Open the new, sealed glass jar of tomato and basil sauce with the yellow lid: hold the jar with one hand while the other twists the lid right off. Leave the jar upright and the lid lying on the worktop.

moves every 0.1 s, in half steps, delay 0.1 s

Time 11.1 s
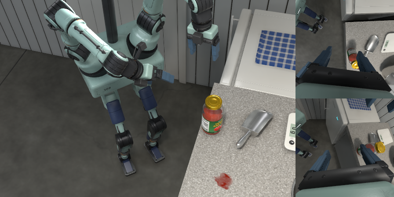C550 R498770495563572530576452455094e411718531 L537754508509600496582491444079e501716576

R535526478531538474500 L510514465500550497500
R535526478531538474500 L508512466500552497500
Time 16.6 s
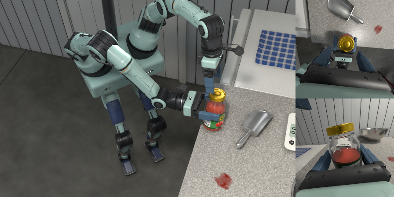C550 R551790475595495469469487406089e446741515 L543764482507598484462488408079e509730555

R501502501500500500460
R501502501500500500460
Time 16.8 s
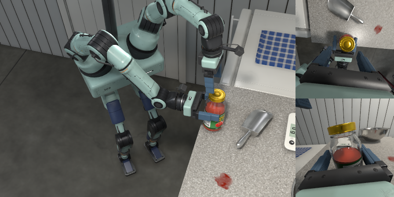C550 R551791475595495469469487406092e446741515 L543764482507598484462488408079e509730555

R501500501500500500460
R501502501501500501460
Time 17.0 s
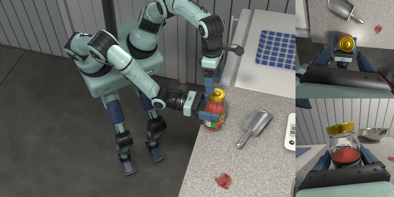C550 R552791475595495469469487406078e446741515 L543764482507598484462488408079e509730555

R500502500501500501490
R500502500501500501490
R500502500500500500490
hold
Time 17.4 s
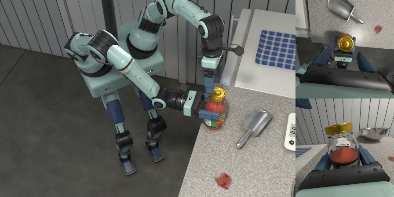C550 R552791475595495469469487406078e446741515 L543764482507598484462488408079e509730555

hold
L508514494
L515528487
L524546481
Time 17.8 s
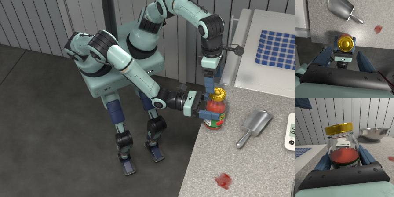C550 R552791475595495469469487406078e446741515 L543764482507598484462488408079e509731555

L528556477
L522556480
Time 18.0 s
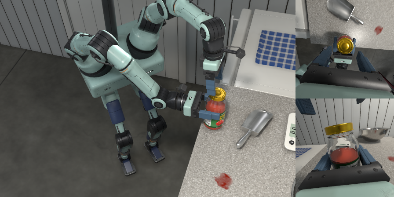C550 R552791475595495469469487406078e446741515 L545767481507598484462488408079e510732554

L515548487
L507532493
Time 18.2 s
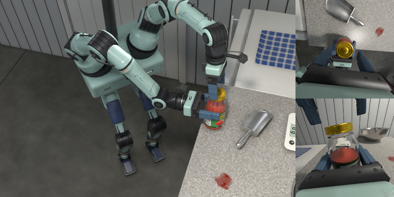C550 R552791475595495469469487406078e446741515 L547771479507598484462488408079e511733553

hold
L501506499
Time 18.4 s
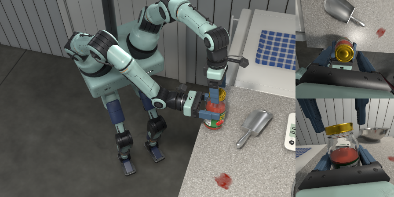C550 R552791475595495469469487406078e446741515 L548774478507598484462488408079e511734553

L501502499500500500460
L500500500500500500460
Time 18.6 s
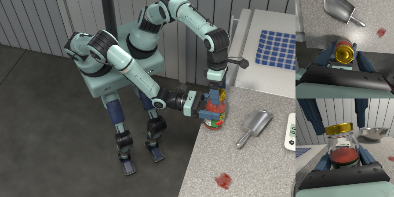C550 R552791475595495469469487406078e446741515 L548775478507598484462488408079e511734553

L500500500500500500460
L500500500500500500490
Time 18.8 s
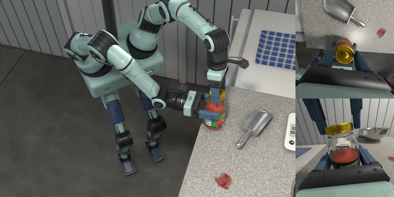C550 R552791475595495469469487406078e446741515 L548775478507598484462488408060e511734553

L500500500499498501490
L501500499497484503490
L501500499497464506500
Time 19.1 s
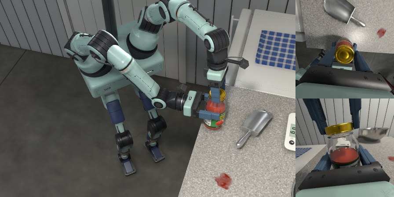C550 R552791475595495469469487406078e446742515 L548775478507598484462488408060e511734553

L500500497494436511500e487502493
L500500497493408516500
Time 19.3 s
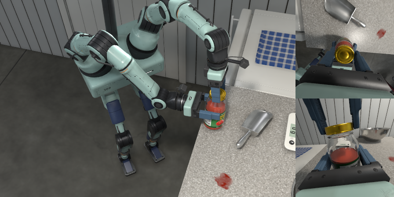C550 R552791475595495471470487405078e446742515 L548775478507598484465488407060e511733553

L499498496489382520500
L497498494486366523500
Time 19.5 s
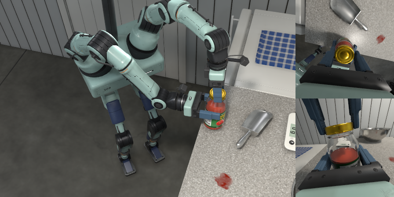C550 R552791475596495471471486405078e446742515 L548775479508599486483487402060e510734552

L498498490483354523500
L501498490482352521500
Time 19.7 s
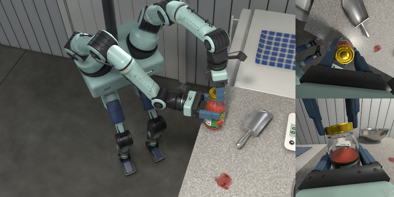C550 R551791475595495470470485406078e446742515 L548775479507599488515487402060e509735550

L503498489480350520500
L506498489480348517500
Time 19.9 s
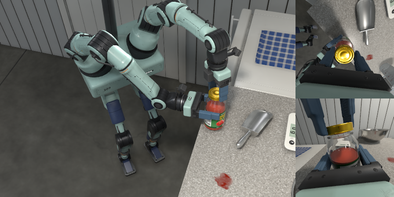C550 R551791475595494469469485406078e447742515 L547775479506599489550487414060e509736550

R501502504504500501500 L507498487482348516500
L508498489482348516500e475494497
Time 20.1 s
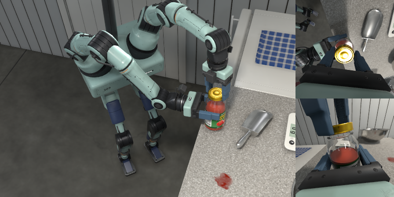C550 R551791474595494469469486406078e447742515 L547775479504599488579489439060e509736550

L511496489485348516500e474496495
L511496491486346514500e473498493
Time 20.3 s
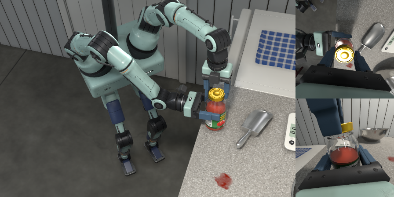C550 R552791474595495469469488406078e447742515 L546775479503599487596493473060e508736549

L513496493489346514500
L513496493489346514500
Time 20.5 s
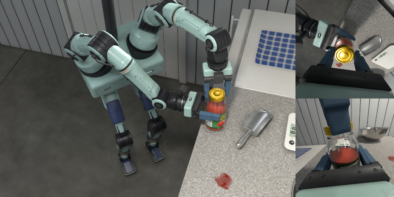C550 R552791474595495469469488406078e447742515 L546775479503599486599498510060e506736549

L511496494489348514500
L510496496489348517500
